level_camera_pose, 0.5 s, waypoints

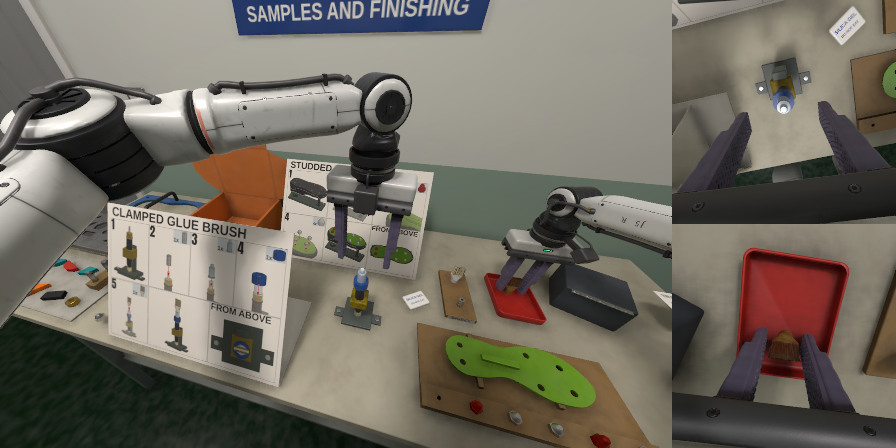R 463 485 377, 0 100 0, -97 0 24, 38. L 54 303 308, 0 100 -1, 95 0 -32, 76. Base. Camera 510, 0 60 80, 100 0 0
R616621344500600500403500524038 L513576327500600499595500468076 B500500500

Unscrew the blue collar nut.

R616612344500600500403500524038 L513586327500600500593500463048
